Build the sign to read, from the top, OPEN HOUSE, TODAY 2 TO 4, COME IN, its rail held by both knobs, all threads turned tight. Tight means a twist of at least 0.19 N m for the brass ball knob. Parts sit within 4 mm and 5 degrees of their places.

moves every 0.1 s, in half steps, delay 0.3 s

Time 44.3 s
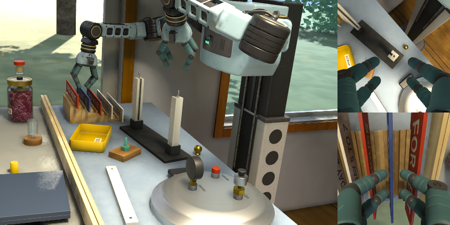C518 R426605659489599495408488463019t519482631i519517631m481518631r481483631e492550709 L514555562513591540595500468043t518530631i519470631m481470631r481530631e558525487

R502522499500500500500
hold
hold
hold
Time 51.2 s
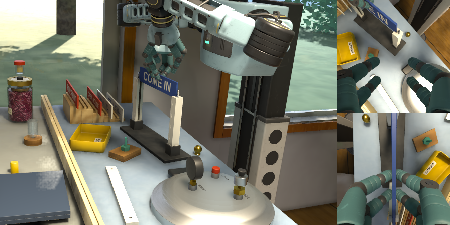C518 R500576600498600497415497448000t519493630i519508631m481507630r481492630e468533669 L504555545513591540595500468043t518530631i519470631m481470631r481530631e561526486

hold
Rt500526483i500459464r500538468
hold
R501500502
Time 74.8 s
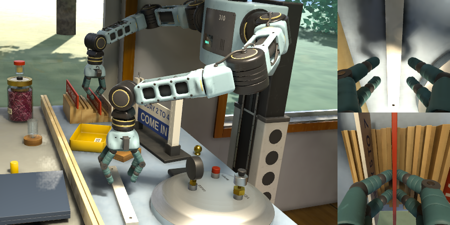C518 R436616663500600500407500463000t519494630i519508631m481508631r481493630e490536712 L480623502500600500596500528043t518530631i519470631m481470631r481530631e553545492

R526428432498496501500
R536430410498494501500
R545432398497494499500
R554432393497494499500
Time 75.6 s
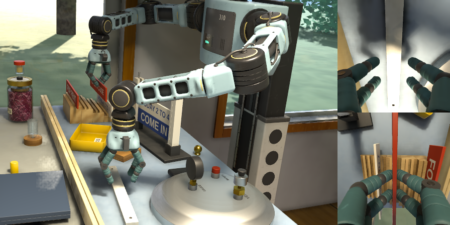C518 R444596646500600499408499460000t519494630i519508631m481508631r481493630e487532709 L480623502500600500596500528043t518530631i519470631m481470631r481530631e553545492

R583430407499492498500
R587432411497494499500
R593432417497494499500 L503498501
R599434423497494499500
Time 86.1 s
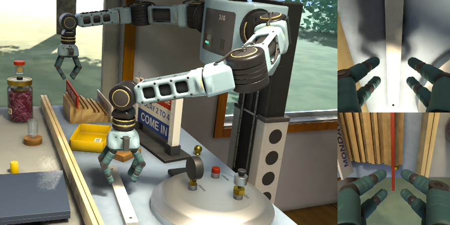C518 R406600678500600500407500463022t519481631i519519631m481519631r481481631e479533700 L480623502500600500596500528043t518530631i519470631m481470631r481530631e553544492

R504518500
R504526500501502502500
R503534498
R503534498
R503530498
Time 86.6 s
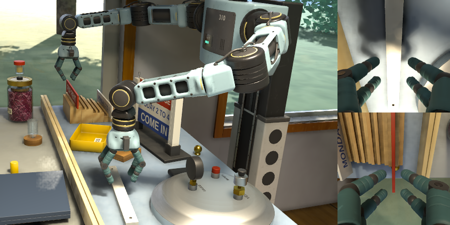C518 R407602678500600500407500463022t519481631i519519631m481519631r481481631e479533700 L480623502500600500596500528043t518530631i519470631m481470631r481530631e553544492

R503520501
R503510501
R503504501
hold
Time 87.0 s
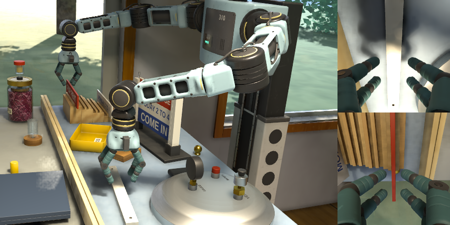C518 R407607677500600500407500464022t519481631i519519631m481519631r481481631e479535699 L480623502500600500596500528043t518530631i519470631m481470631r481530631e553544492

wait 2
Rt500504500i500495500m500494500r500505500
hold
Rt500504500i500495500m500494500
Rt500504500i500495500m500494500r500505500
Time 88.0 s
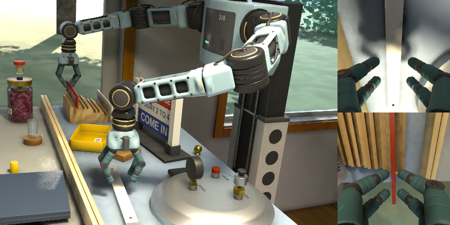C518 R407609678500600500407500464012t519486631i519514631m481513631r481486631e479536699 L480623502500600500596500528043t518530631i519470631m481470631r481530631e553544492

Rt500499500i500499500m500498499
Rt500503498i500493497m500491496r500508497
Rt500507496i500488493m500485493r500514493
Rt500511495i500484491m500482491r500518491
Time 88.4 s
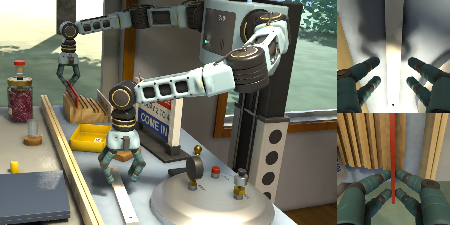C518 R407608678500600500407500464003t519490631i519509632m481509632r481489632e479536699 L480623502500600500596500528043t518530631i519470631m481470631r481530631e553544492

R503498498i500485493m500483492r500517492
R506498494i500486493
R508498486t500509496
R511498480
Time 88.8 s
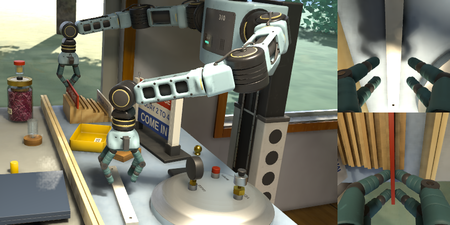C518 R407609678500600500407500464001t519490630i519507630m481507631r481491631e479536699 L480623502500600500596500528043t518530631i519470631m481470631r481530631e553544492

R512498472
R514496469
R514496469
R514496469
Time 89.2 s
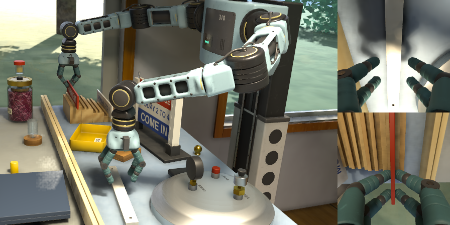C518 R407609676499600500407500464001t519491630i519507631m481507631r481491631e479536699 L480623502500600500596500528043t518530631i519470631m481470631r481530631e553544492

R514498471
R512498477
R509498483
hold
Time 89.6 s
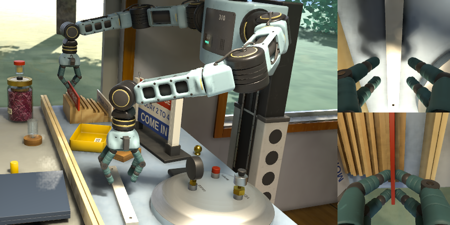C518 R409608671499600500407500464001t519491630i519507631m481507631r481491631e479536699 L480623502500600500596500528043t518530631i519470631m481470631r481530631e553544492

hold
hold
hold
Rt500504498i500493496m500492496r500509496
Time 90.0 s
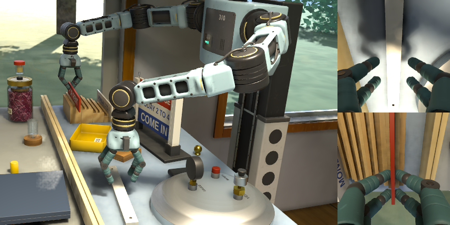C518 R410608668499600500407500464001t519491630i519507631m481507631r481491631e479536699 L480623502500600500596500528043t518530631i519470631m481470631r481530631e553544492

Rt499500500i500501500m500499500r500499500
Rt500498500i500502500m500502500r500498500
Rt500496500i500504500m500504500r500496500
Rt500489500i500512500m500514499r500490500
Rt500485500i500516500m500518499r500486500
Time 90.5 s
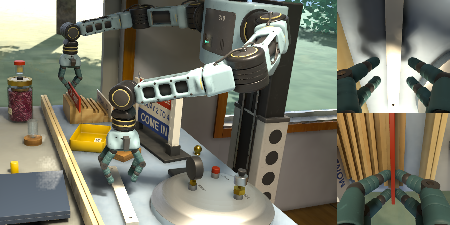C518 R410608668500600500407500464002t518490630i519508631m481508631r481490631e479536699 L480623502500600500596500528043t518530631i519470631m481470631r481530631e553544492

Rt500489501m500514500
Rm500507500
Ri500503500
Rr500499500
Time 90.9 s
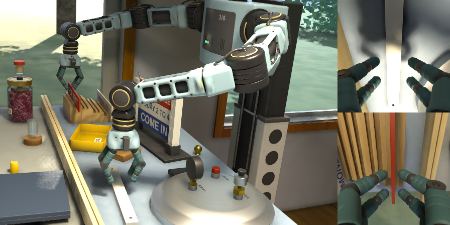C518 R410608668500600500407500464022t518480630i519518631m481519631r481481631e479536699 L480623502500600500596500528043t518530631i519470631m481470631r481530631e553544492

hold
R503496501
hold
R501494506
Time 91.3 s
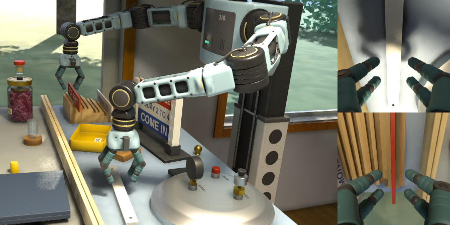C518 R410608668500600500407500464035t518474631i519525631m481525631r481474631e479536699 L480623502500600500596500528043t518530631i519470631m481470631r481530631e553544492

R498496513500498500500
R492496523499496503500
R487500533498490504500
R481500543495484507500
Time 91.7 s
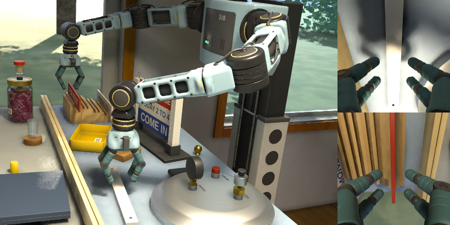C518 R410608668500600500407500464035t518474631i519525631m481525631r481474631e479536699 L480623502500600500596500528043t518530631i519470631m481470631r481530631e553544492

R477504548494476513500
R474506552491468517500
R474512552489464518500
R476518543491466517500
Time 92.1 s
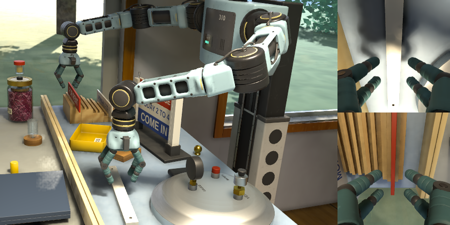C518 R408608673498600499409498459035t518474631i519525631m481525631r481474631e480536700 L480623502500600500596500528043t518530631i519470631m481470631r481530631e553544492

R480526534492472514500
R488534523494482510500
R494534513497490506500
R499528505
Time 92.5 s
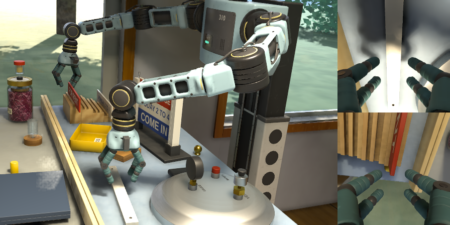C518 R403610680490599492418488444035t518474631i519525631m481525631r481474631e482537702 L480623502500600500596500528043t518530631i519470631m481470631r481530631e553544492

R502520503501498502500
hold
hold
hold
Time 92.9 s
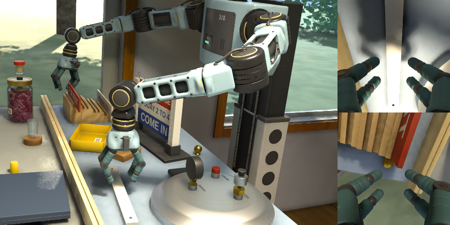C518 R401615683487599489423483438035t518474631i519525631m481525631r481474631e482540701 L480623502500600500596500528043t518530631i519470631m481470631r481530631e553544492

hold
R503504498e494496494
R503510498
R502522499
R503532501
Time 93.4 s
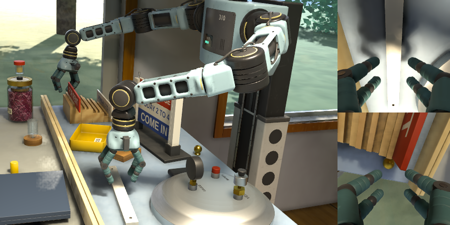C518 R401617684487599489424483438035t518474631i519525631m481525631r481474631e482540701 L480623502500600500596500528043t518530631i519470631m481470631r481530631e553544492

R504540500
R504544500
R503542498
R503540501
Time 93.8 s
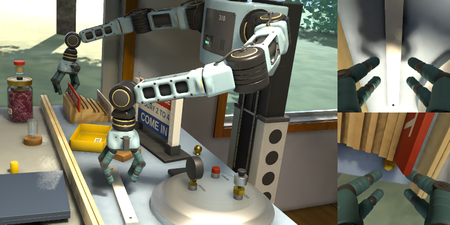C518 R401620684487599489424483438035t518474631i519525631m481525631r481474631e481541700 L480623502500600500596500528043t518530631i519470631m481470631r481530631e553544492

R502534499
R503528501
R503520498
R504514500
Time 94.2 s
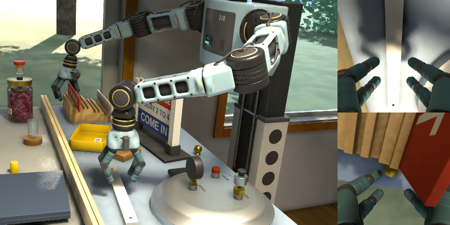C518 R401627684487599489424483438035t518474631i519525631m481525631r481474631e480544697 L480623502500600500596500528043t518530631i519470631m481470631r481530631e553544492

hold
hold
hold
hold
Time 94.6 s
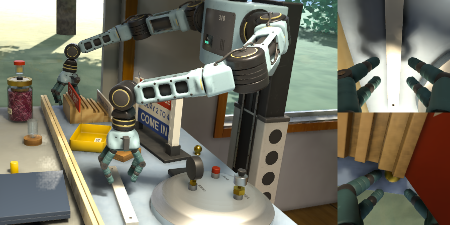C518 R402631684487599489424483438035t518474631i519525631m481525631r481474631e479546695 L480623502500600500596500528043t518530631i519470631m481470631r481530631e553544492

Rt500505500i500496500m500495500r500505500
hold
Rt500505500i500496500m500495500r500505500
Rt500505500i500496500m500495500r500505500
Rt500501500i500496500m500496500r500504500
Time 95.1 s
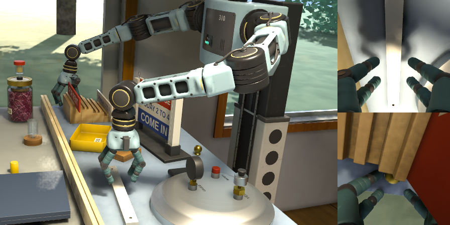C518 R402632684487599489424483438031t518477631i519524631m481524631r481476631e479547695 L480623502500600500596500528043t518530631i519470631m481470631r481530631e553544492

Rt500502500i500499500m500499500r500502500
Rt500512495i500482493m500484493r500517493
Rt500522490i500468484m500470484r500530484
R503496501t500524488i500465480m500468481r500531481
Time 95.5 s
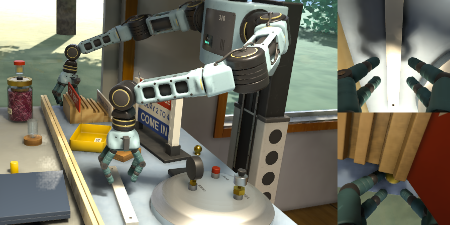C518 R402632684487599489424483438025t518480632i519521631m481518631r481482631e479547695 L480623502500600500596500528043t518530631i519470631m481470631r481530631e553544492

R503492501t500521491i500468484m500482490r500517490
R503484501t500520492i500469485m500484492r500515492
R502472499t500518493i500471487m500486493r500514493
R503460501i500472487m500487493r500513493
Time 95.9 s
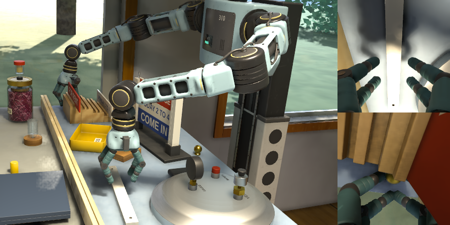C518 R402632684487599489424483438021t518483630i519520630m481505626r481495626e479547695 L480623502500600500596500528043t518530631i519470631m481470631r481530631e553544492

R502448503t500516494i500474489m500489494r500512494
R502440503t500515494i500476490m500491495r500510495
R500436504t500514495i500477491m500492496r500509496
R502444503i500478492m500493497r500508497
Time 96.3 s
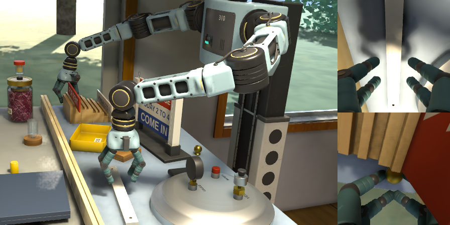C518 R401628684487599489424483438021t518482630i519520631m481505626r481494626e480545697 L480623502500600500596500528043t518530631i519470631m481470631r481530631e553544492

R502456503t500513496i500479492r500507497
R503472501m500494497
Rt500512496i500480492m500495497r500505497
Rt500511496i500482493m500496498r500504498
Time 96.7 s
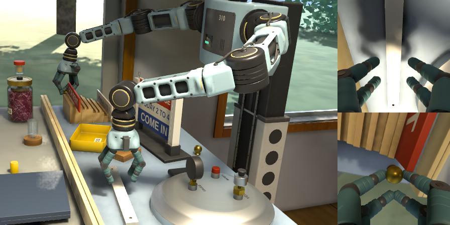C518 R401620685487598489424483438022t518482630i519520631m481506627r481494627e481541700 L480623502500600500596500528043t518530631i519470631m481470631r481530631e553544492

Rt500509497i500484495m500498499r500502499
Ri500485495m500499500r500501500
Rt500508498
hold
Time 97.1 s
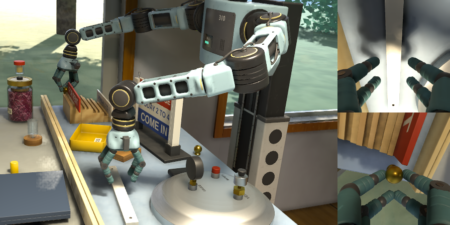C518 R401616685487599489424483438022t518482631i519520631m481506627r481494627e481540701 L480623502500600500596500528043t518530631i519470631m481470631r481530631e553544492

R504492500i500486496m500499500r500501500
R507482501t500508498i500488496m500501500r500499500
R513462499t500507498i500489497
R520438498t500506498i500491497m500503501r500497501
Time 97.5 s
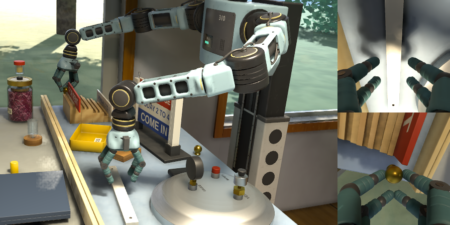C518 R401616685487599489424483438022t518481631i519520631m481507628r481493628e481540701 L480623502500600500596500528043t518530631i519470631m481470631r481530631e553544492

R532418496t500505498i500492497m500503501r500497501e527462540
R546408492m500503501r500497501
R567420489498502501500t500506498i500490497m500501500r500499500
R587444487t500509497i500485495m500495498r500505498
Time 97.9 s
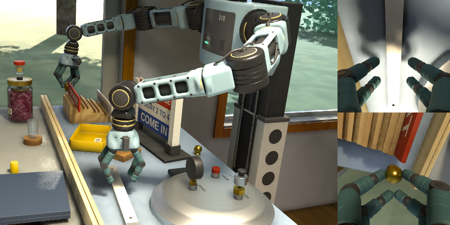C518 R402612685487599489424483438023t518481631i519520631m481508628r481492628e483538704 L480623502500600500596500528043t518530631i519470631m481470631r481530631e553544492

R607474485499504498500t500513496i500480493m500490496r500510496
R622502483t500514495i500479492m500489495r500510495
R631522480499504498500t500513496i500481493m500493497r500507497
R636534480t500511496i500483493m500497498r500504498
